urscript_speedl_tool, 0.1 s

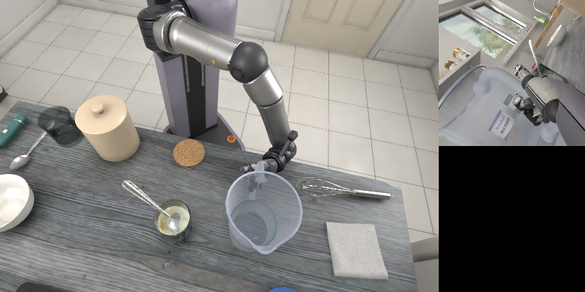R 123 547 220, 2 -40 -92, -100 3 -3, 0, tips 46 84 66, 19 36 55, 4 38 47, -10 39 52. Camera 684, 3 85 52, 100 -4 0

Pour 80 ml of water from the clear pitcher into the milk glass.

speedl(in_tool([0.000, 0.000, 0.000, 0.00, 0.00, 0.00]), a=5)
rq_move(255)
set_thumb([0.000, 0.000, 0.000])
set_index([0.000, 0.000, 0.000])
set_middle([0.000, 0.000, 0.000])
set_ring([0.000, 0.000, 0.000])
